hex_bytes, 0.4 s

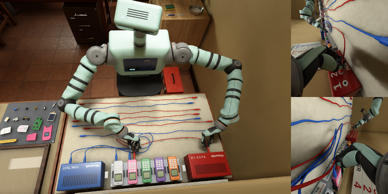R -28 844 176, 5 73 -68, 100 0 8, 0, tips 12 33 105, 20 41 105, 6 47 106. L 366 845 208, 6 73 -68, 100 0 8, 0, tips 13 -33 105, 20 -43 105, 5 -46 105. Base. Camera 892, 3 86 51, 100 -4 0

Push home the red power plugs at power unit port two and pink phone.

7CB7F4837800800800FFF8057F48098057FD8027FE8018057C9805820800800800FF180A7CC7F17F38207F77FA8217F37FB800801
